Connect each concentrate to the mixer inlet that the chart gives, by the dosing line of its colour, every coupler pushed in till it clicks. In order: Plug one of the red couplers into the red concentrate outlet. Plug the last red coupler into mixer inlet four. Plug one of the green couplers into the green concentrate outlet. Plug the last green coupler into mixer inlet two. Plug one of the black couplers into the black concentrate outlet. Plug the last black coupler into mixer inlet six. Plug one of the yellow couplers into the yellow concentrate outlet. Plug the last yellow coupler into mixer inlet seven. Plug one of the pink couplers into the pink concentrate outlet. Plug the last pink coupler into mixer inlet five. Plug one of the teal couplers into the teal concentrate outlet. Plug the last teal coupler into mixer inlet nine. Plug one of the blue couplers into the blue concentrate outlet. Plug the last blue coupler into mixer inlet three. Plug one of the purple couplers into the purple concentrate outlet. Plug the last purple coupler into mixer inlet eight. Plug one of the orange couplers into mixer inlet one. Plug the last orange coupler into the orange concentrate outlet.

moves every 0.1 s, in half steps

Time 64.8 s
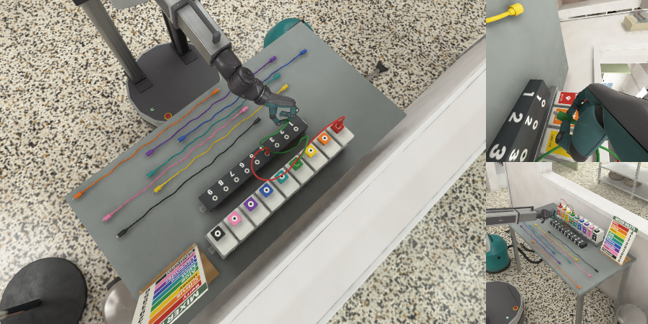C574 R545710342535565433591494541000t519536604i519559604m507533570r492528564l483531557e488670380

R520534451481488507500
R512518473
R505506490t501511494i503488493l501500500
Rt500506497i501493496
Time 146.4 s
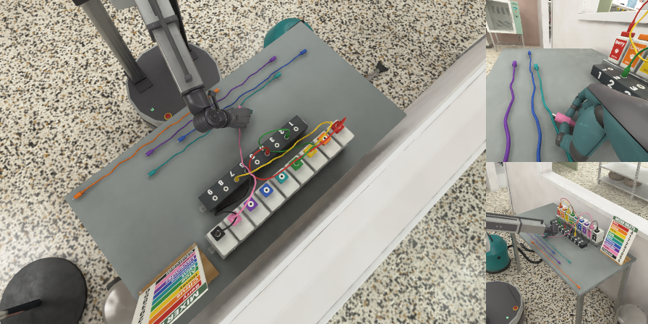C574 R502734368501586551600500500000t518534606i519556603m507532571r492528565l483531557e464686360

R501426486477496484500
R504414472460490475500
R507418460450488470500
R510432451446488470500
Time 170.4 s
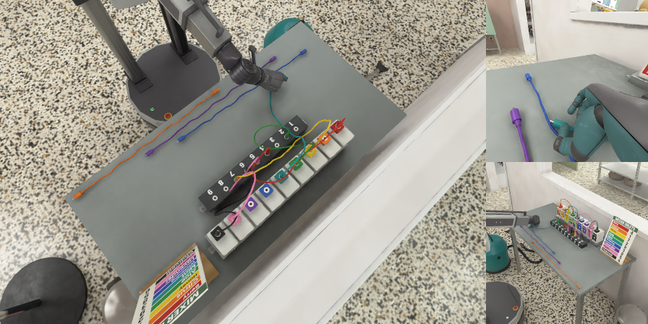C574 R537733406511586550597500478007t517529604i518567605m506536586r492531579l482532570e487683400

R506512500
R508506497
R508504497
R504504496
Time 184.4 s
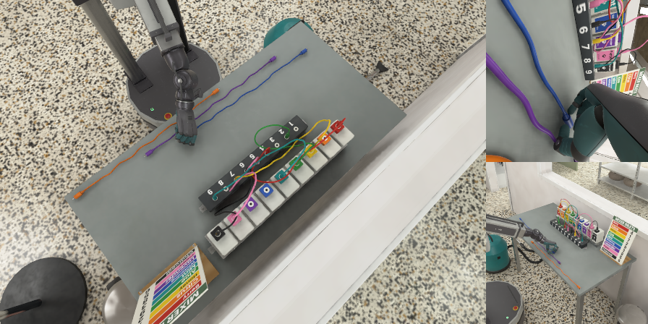C574 R445736338445577466553500415007t517529604i518566605m506536587r491532579l482532570e446684397

hold
Ri501495499
Ri501495499
hold
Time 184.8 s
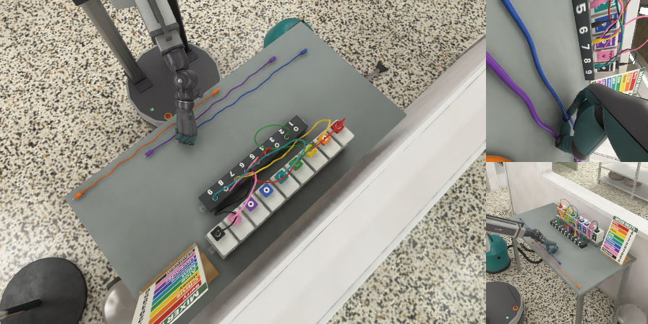C574 R445736338446577466553500415001t517533604i518562604m506536587r491532579l482532570e446684397

Rt501502499i501496499
Rt501502498r500499499
Rt502508495i502491495m500499496r500499496l501500497
Rt502514492i503485491m500498496l501499496
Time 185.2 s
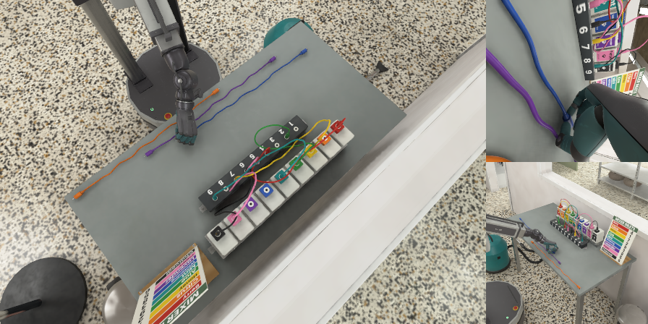C574 R445736338446577466553500415000t517534604i519561604m506536587r491532579l482532570e446684397

Rt502515492i503484490m500498496r500499496l502499496
Rt502515492m500498496r500499496l502499496
Rm500498496r500499496l501500496
Rt502516491m500499496r500499496l501499496
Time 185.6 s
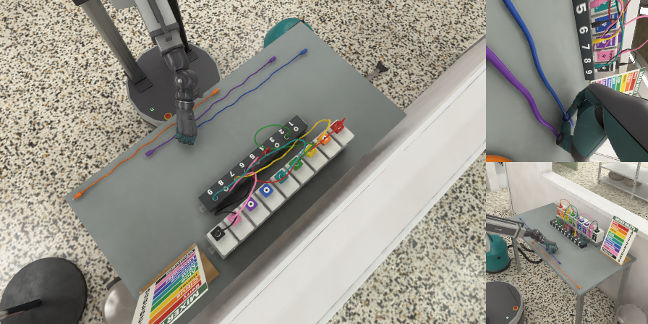C574 R445736338446577466553500415000t517535604i519559603m507534581r492530574l483531565e446684397

Rm500499496r500499496l501499496
Rm500499496r500499496l501500496
Rm500499496r500499496l500500497
Rm500499496r500499496
Rm500499496r500499496l500500498
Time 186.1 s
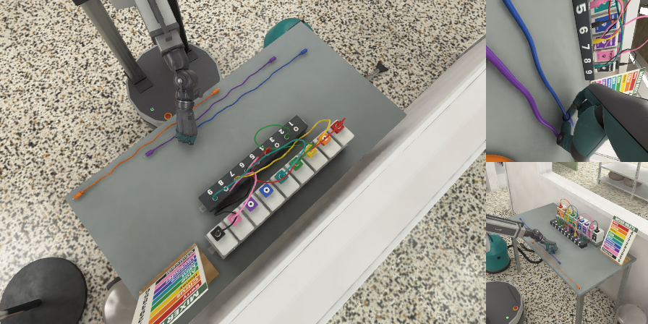C574 R445736338446577466553500415000t517536604i519559603m507532574r492529568l483530558e446684397

hold
Rm500500497r500500496l500501499
R500498496
R503478492
R507452486496502496500t502514492i503486492m500501498r500501498
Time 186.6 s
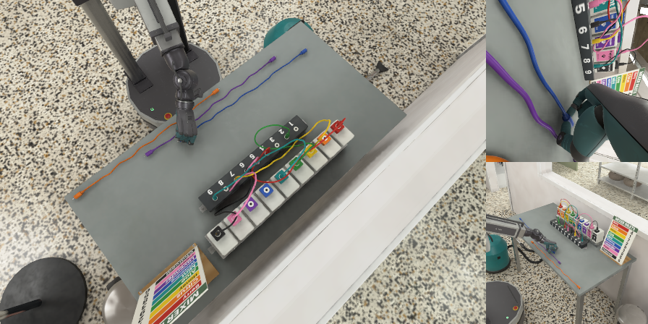C574 R445734338445577466553500415000t517536604i519559603m507532571r492528565l483531556e446682396

R518426475491506485500t502509495i502490495r500500498l501500500
R527408464486510475500t501507496i501492496
R533394458483514463500t501509495i502491495
R535386457481518454500t501510494i502489493
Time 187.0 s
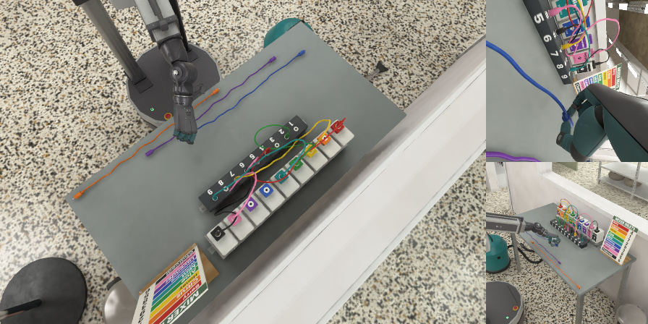C574 R451716331457582462546484412000t517535604i519559604m507532569r492528564l483531556e447669394

R537382459482520450500t502512493i503487492l500500501
R537386461484520447500t502514492i503486491
R539390463484518443500t502515491i503485490
R545396461487518439500t502516490i504484489
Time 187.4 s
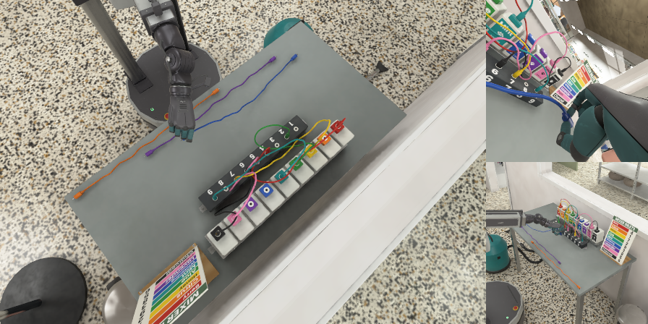C574 R460693323484589457522461411000t517535604i519559604m507532569r492528564l483531556e448654391

R551410462491518437500
R559422458495516437500
R568438455499514438500
R574450449501512438500
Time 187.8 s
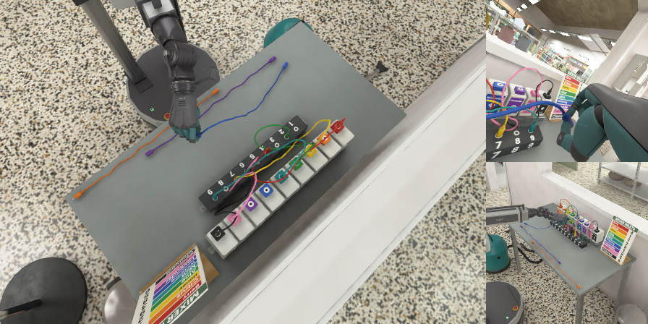C574 R473676315518587453492454411000t517536604i519559604m507532569r492528564l483531556e452644385

R583464442505512438500
R591476435509512438500
R598490429512510441500
R600500425514510445500
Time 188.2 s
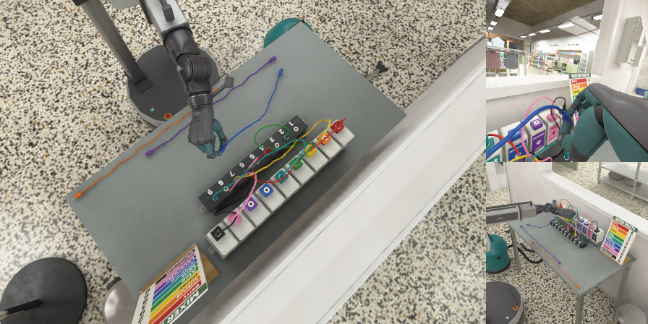C574 R490670304546576455469466411000t517536604i519559604m507532569r492528564l483531556e463642371

R598522427516510453500
R591544433517508459500
R568570449518508467500
R545586467518506477500
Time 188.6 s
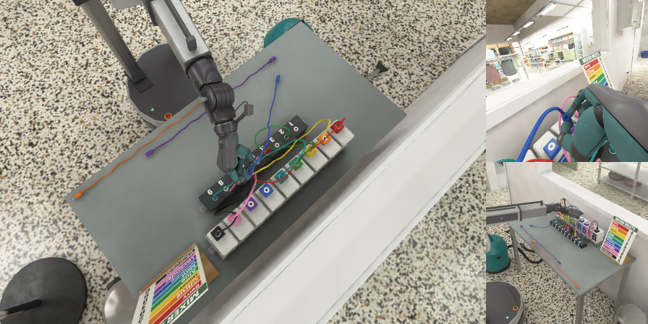C574 R511677288567562459454492411000t517536604i519559604m507532569r492528564l483531556e476649355

R525582482513504489500
R517562489508502495500
R506534496
Rt502512493i503488493
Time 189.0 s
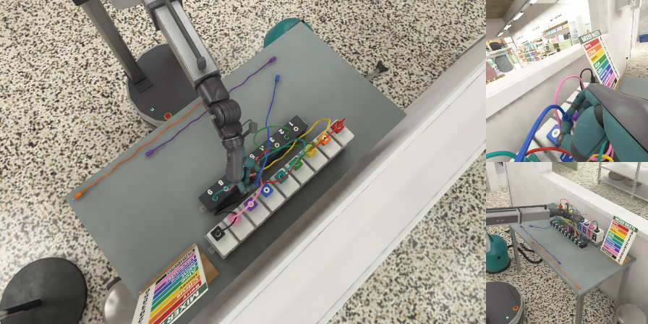C574 R515690286570560462452500412000t517536604i519559604m507532569r492528564l483531556e479659351

Rt502508496i502492496
hold
hold
Ri501491495
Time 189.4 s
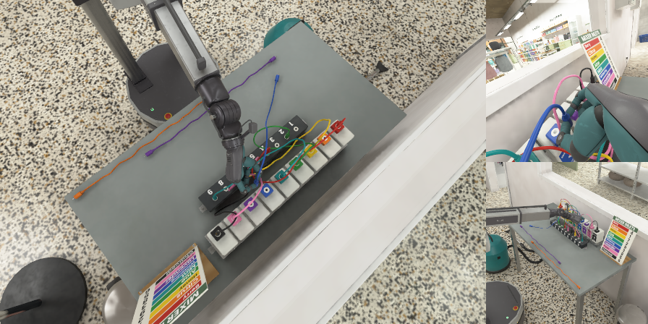C574 R515690286570560462452500412000t517535605i520559605m507532569r492528564l483531556e479659351

hold
hold
hold
hold
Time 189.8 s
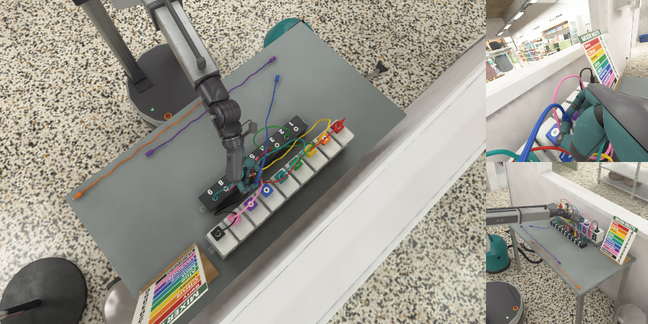C574 R515690286570560462452500412000t517535605i519559604m507532569r492528564l483531556e479659351

R521504492506500498500
R541506483512500499500
R546510481512500499500
R535512485508500499500
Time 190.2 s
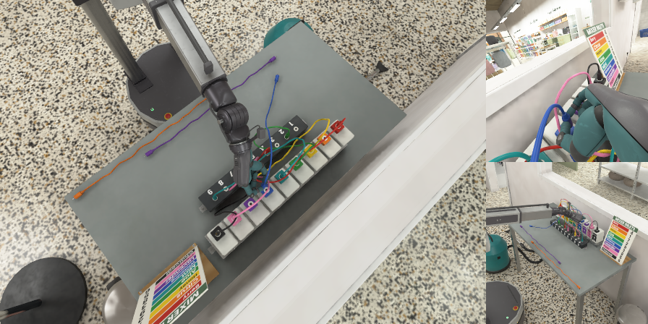C574 R522692283571562466452506412000t517535605i519559604m507532569r492528564l483531556e485658347

R519508491504500498500
hold
R500500500
hold
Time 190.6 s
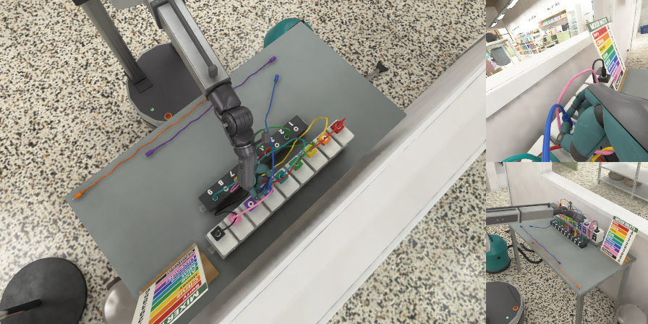C574 R524693282571562467452508412000t517535605i519559604m507532569r492528564l483531556e487659346

hold
R500504498
R500508498
R500510498
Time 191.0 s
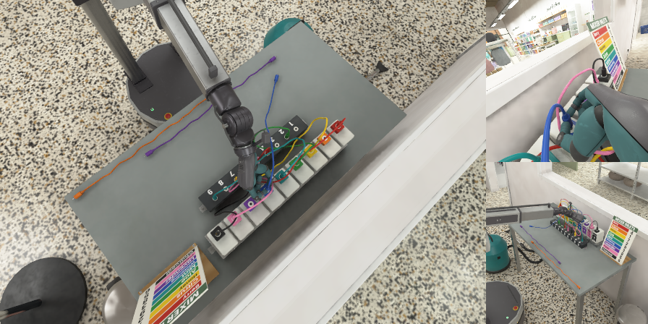C574 R524694282571562467452508412000t517535605i519559604m507532569r492528564l483531556e487660346

R498512500
R498512498
R500512496t501509495
Rt500511494i502489494
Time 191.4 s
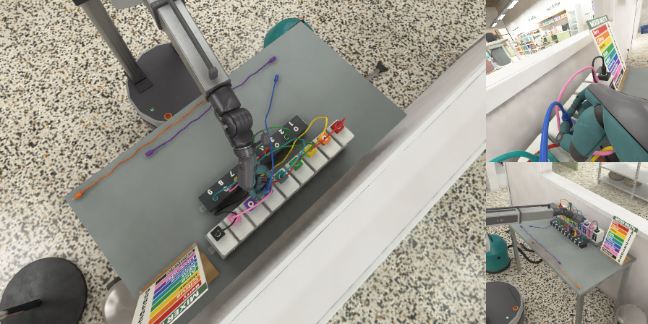C574 R524695282571562467452508412000t519535605i519559604m507532569r492528564l483531556e487661345

R500508498t500512493i502488493
Rt500514492i503487492
Rt500516491i502485490
Rt501517490i499485489
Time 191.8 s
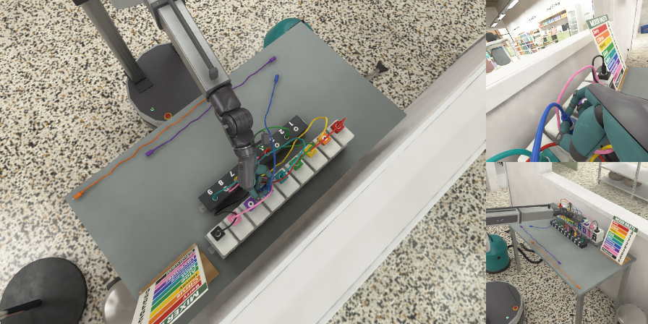C574 R524696283571562467452508412000t518535604i520558604m507532569r492528564l483531556e487661345

hold
hold
R500512496t501520486i504482487
R500516496t501521485i504482486
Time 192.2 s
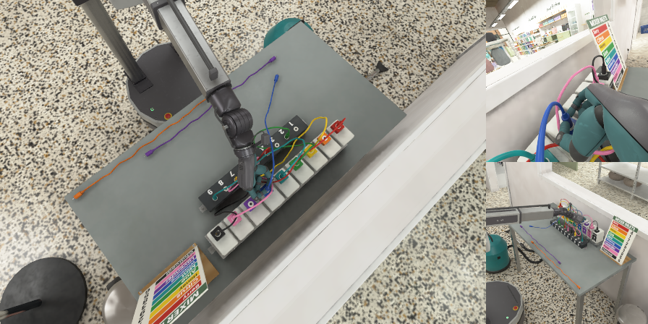C574 R524696282571562467452508412000t519535605i519558603m507532569r492528564l483531556e487662345

R500520496
R500524496
R500524494t501521486i504482487
R502520494
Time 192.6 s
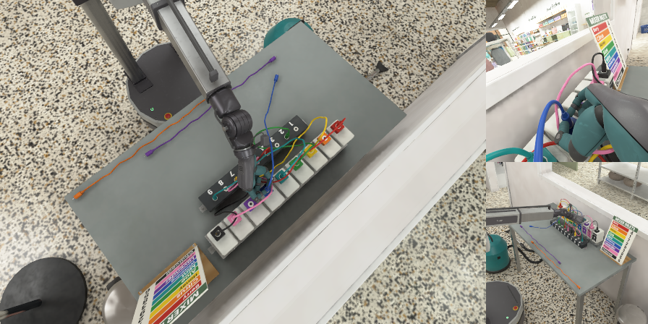C574 R524698282571562467452508412000t520535605i520558602m507532569r492528564l483531556e487663345

hold
R500518496
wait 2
R500510498t500519487i504484489m500500502r500501500l500500502
R500504500t498510494i501493496m500501508r500500503
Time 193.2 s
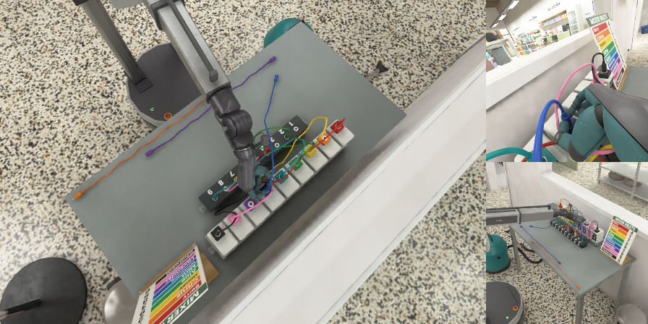C574 R524698282571562467453507412000t521535605i519558602m507532570r492528564l483531556e487663345

R500502500t497499498i499504501m500502513r499501508l500499509
Rt497494500i499509502m499503514r499500509l500501512
R498502498t497493500i499509502r499501505
R496496498t498493501i499507502m499502506r500501503l500502506
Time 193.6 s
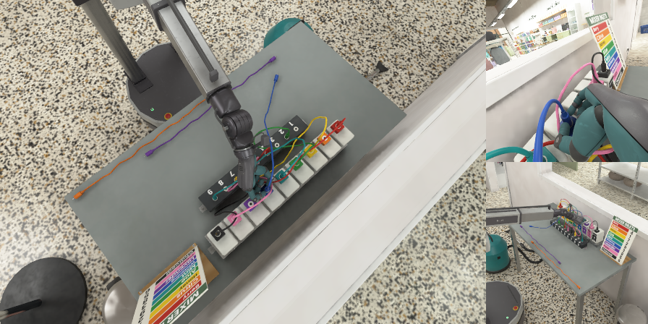C574 R524698282571562467452508412004t518530604i518565604m506535584r492529574l482531566e487663345

R486482505i499502501r500501503
R473466512t499498500m500501501r500501503
R458440519498500500500i500499500l500501502
R448420522496498502500t500502500r500501501
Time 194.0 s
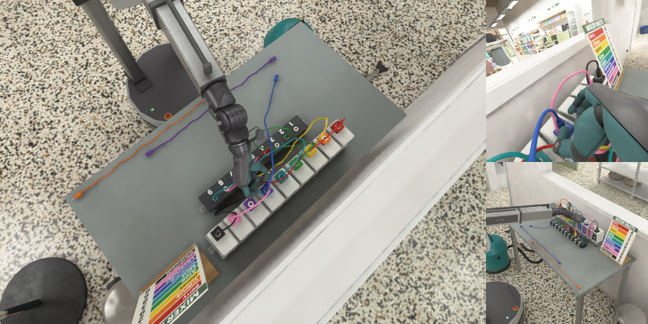C574 R519691284571562466452507412010t517527604i518567605m506536586r492531577l482532569e482657348

R446402530494494506500t501502500l500500502
R455398543493488510500
R478426575495480514500
R502462606499472516500
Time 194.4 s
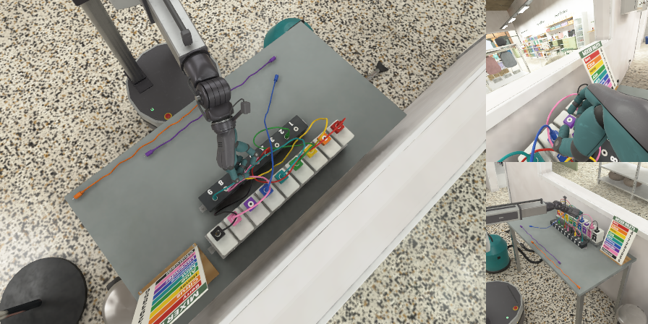C574 R510672295570565469459501409008t517529604i518567605m506536586r492531578l481532571e473641358

R519492624502464520500
R529508624502460522500
R533518623502454524500
R535524625504450524500
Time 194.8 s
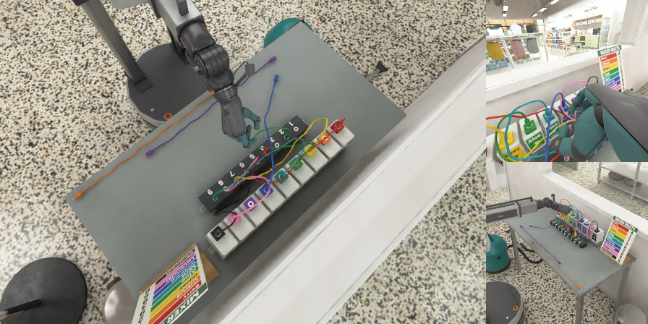C574 R515672321564576488485497401008t518529604i518567605m506536586r492531578l481532571e471637376

R537526623502446522500
R539530621501442520500
R539532619501440518500
R539534619499438514500
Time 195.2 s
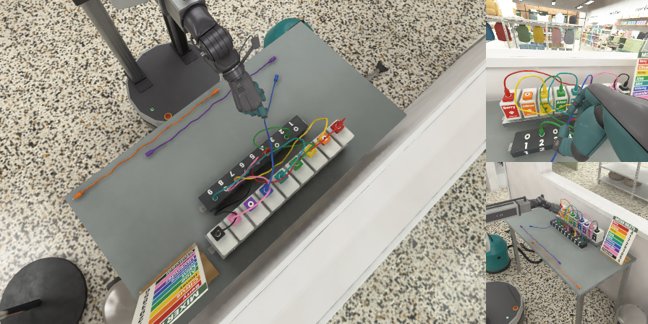C574 R522678347552585511524498403008t518529604i518567605m506536586r492531578l481532571e472638388

R539538621499434512500
R539544619497434508500
R539548617498436506500
R538554615498436502500
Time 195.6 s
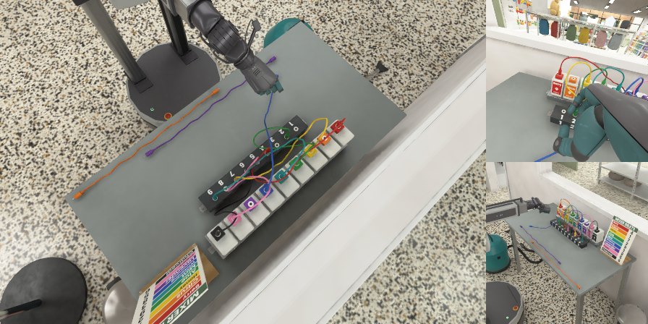C574 R529686370539588527560498420008t518529604i518567605m506536586r492531578l481532571e475643396

R536566611500438500500
R533578601502442498500
R526598580504450498500
R520614556508456499500
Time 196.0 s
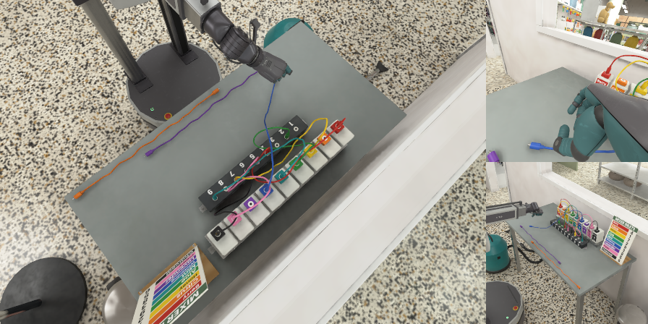C574 R536703394523589540589497455008t518529604i518567605m506536586r492531578l481532571e481656401

R514620531510466501500
R507616511510476501500
R502596500508488501500
R500568498504494500500
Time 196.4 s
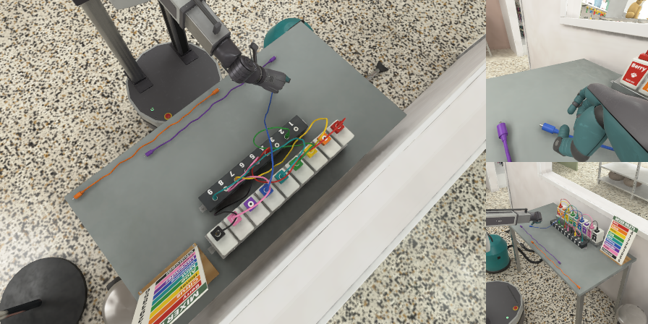C574 R538725399515586549596500472008t518529604i518567605m506536586r492531578l481532571e486676395

R498536498
hold
hold
hold
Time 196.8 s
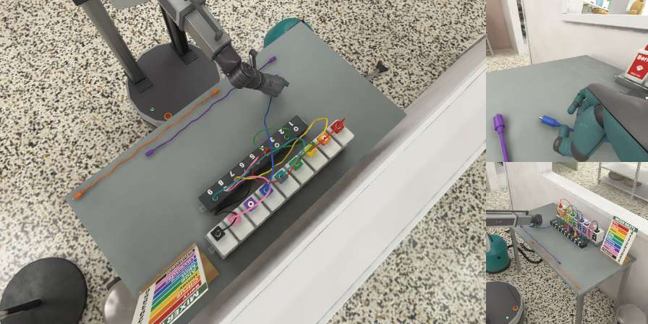C574 R537730399514586549596500473008t518529604i518567605m506536586r492531578l481532571e487680395

R506502521
R511506539
R509518537
R504528522500502500500
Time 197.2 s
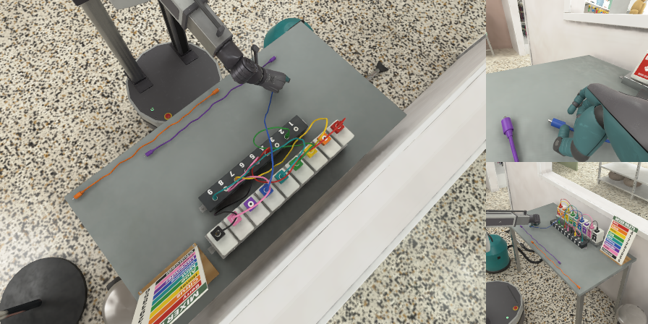C574 R539731404514586549596500473008t518529604i518567605m506536586r492531578l481532571e488681400

R501528510
R500520502
R500516498
R500514498
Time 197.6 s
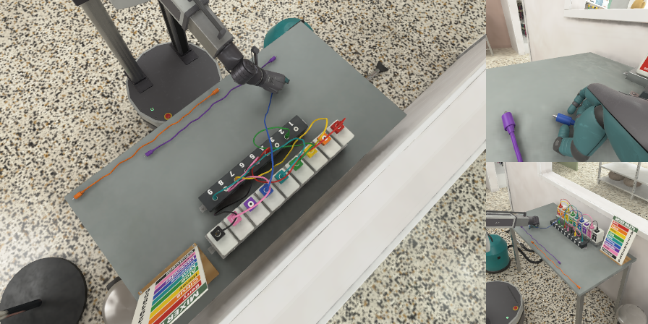C574 R540736406515586549596500472008t518529604i518567605m506536586r492531578l481532571e488685401

hold
hold
Rt500502499i500497499l501500500
Rt500507497i501492497m500499497r500499496l501500497
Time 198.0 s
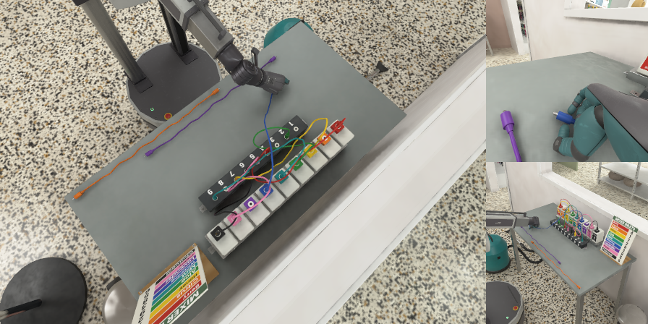C574 R540737406515586549596500472007t518529604i518566605m506536586r492531578l482532571e488686401

Rt501513494i502486493m500498496l502499496
R500502498t502515493i503485492m500498496r500499496
Rt501512496i502490495m501498496r500499496l502500496
Rt501507498i501495499m501498496r500499496l502500496
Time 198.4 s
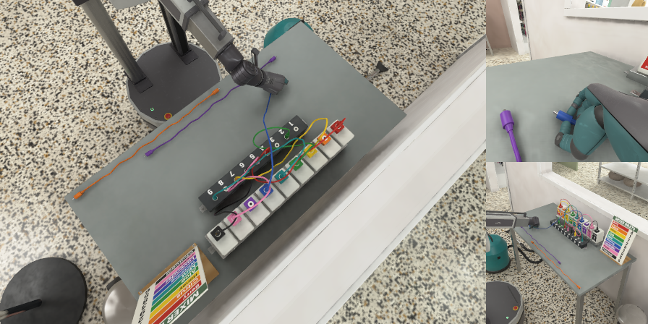C574 R540738406514586549596500472000t518535602i519559602m506534582r492530575l483531567e488686401

Rt500504498i500497500m500499496r500499496
Rt500506497i501495498m500499496r500499496l501499496
Rt500510495i501490495m500499496r500499496l500499496
Rt500511495i502488494m500499496r500499496
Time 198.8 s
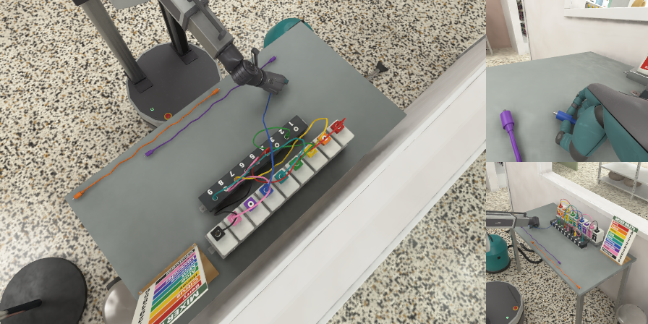C574 R540737406515586549596500472000t519536603i519560603m507533577r492529570l484530561e488686401

Rt501513493i503487492m500499496r500499496l500500497
Rt501515492i503486492m500499496r500499496
Rt501516491i503485491m500500497r500500496
Rm500500497l501501499
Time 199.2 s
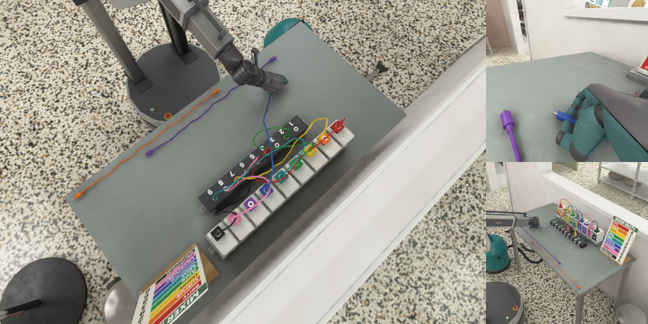C574 R540737406515586549596500472000t518536603i519559603m507531572r492528566l483530558e488686401

Rm500501498
hold
Rm500501499r499501498
R500498498
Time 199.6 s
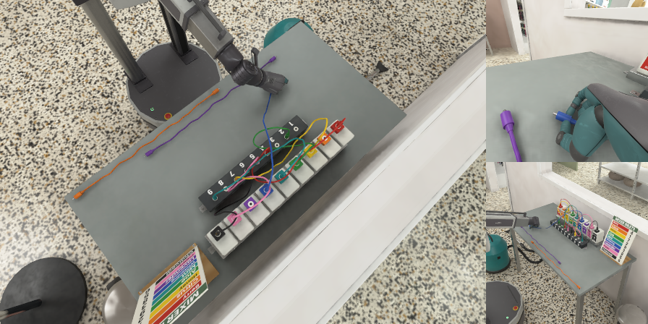C574 R540737406515586549596500472000t518536604i520559603m507532570r492528565l484531557e488686401

R500478498
R498454494496498498500t501515491i502487492r500500498
R496428478483492489500t501510494i501491495m500500499
R493414459467488480500t501508496i501493497
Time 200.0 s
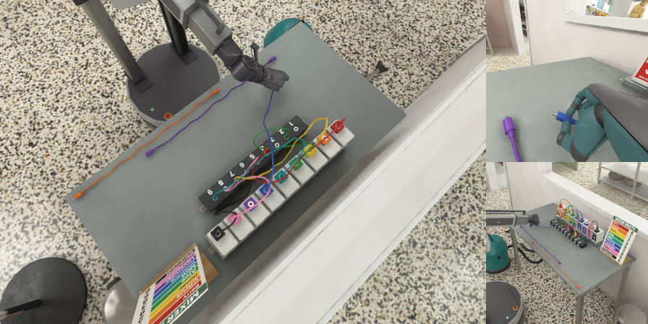C574 R539731405515587547596498473000t517536604i519559604m507533570r492529564l483531556e487679401

R488418441456484477500t501509495i501492496
R487430427449482478500t502510494i502490494l500500501
R488446417443480480500t502512493i502488493
R488460415443480482500t502514492i503487492
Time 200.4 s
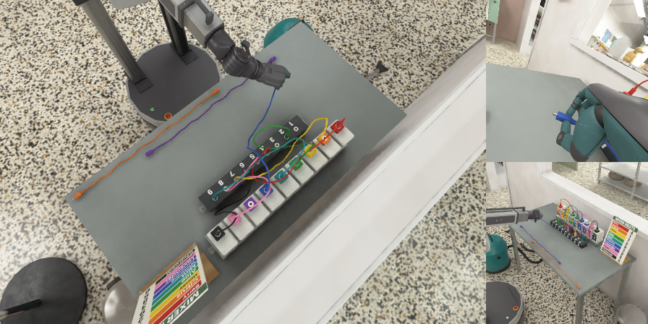C574 R538715391525595519597477489000t517536604i519559604m507533570r492529564l483531556e481667398

R486470413443480486500t502515491i503486491
R488476413441482490500t502517490i504485490
R488482413440482492500
R486486413440482496500
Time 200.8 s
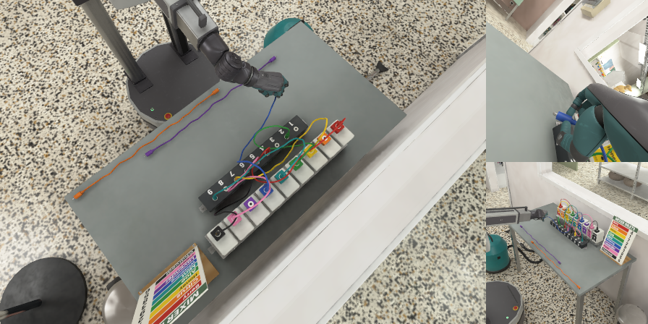C574 R535708370534592479593469518000t517536604i519559604m507532570r492529564l483531557e477664390

R489490409440484498500
R491494403440484500500t502515491i503487491l501500500
R496500395442484504500t501513493i502488493
R500508390441486506500t502514492i503487492
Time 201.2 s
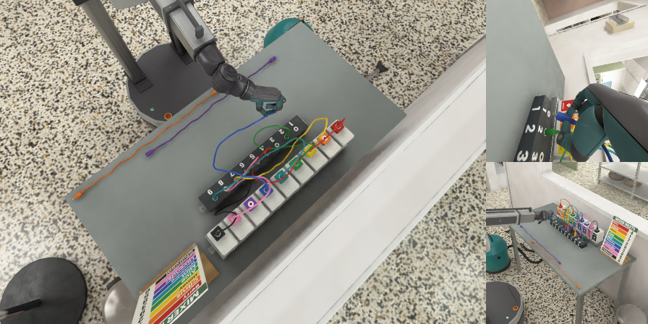C574 R533707352538578451590479538000t517536604i519559604m507532570r492529564l483531556e476665381

R514524397451486506500t502516490i501486490
R525536412463488507500t503517489
R527538434477494506500t504518488i502486490
R521530455490498503500i502486491
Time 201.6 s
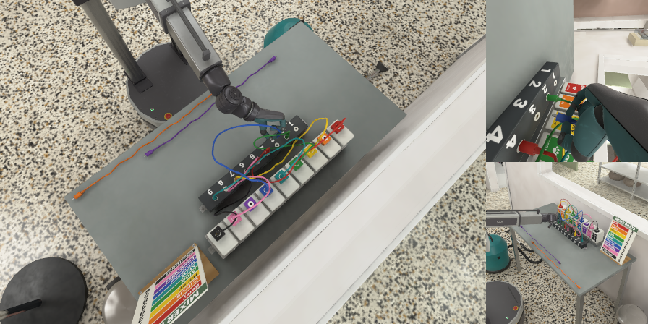C574 R536711331540562433586498550000t516536605i520558603m507532570r492529564l483531556e481672368

R512516479
R505506492t503516490i503488493
R500502500500500500500t502511493i501492496
Rt502509495i501494497
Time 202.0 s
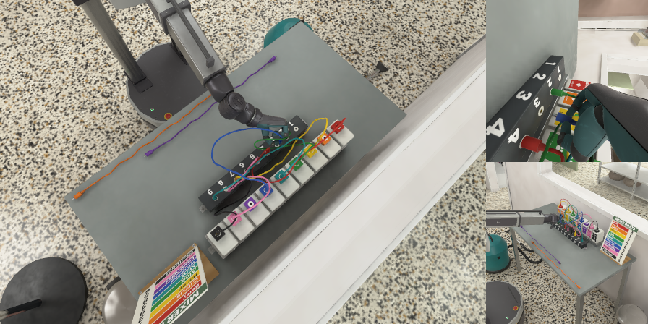C574 R539714327540560431586500551000t516535605i519558603m507532570r492529564l483531556e482674365

hold
R500500498
hold
hold
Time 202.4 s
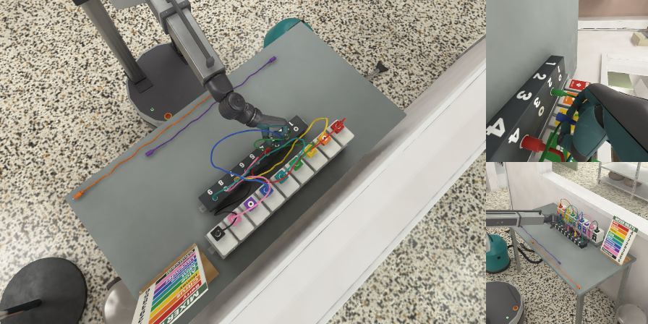C574 R539714327540560431586500551000t517535605i519559604m507532570r492529564l483531556e482674365

hold
hold
R500502500498500500500
R498516502488500493500
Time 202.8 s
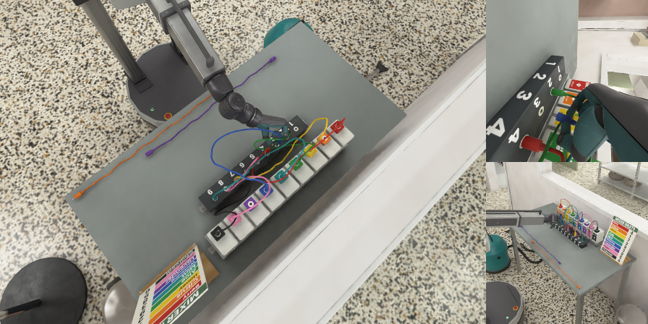C574 R539714327540560431586500551000t517535605i519559604m507532570r492529564l483531556e482674365

R498530504481500489500
R496526504485500491500t502511494i502492496
hold
hold
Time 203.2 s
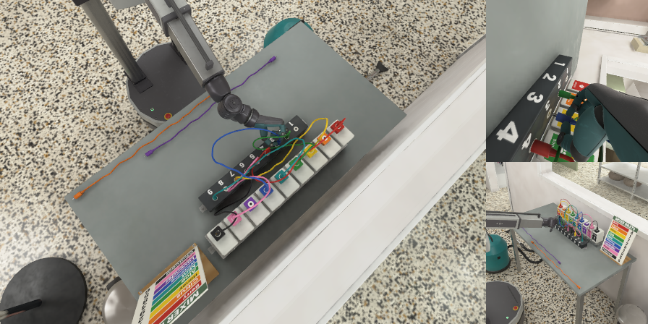C574 R538718328544551426586500551000t517535605i520559604m507532570r492529564l483531556e480681369

R500500498t502509494
hold
hold
hold
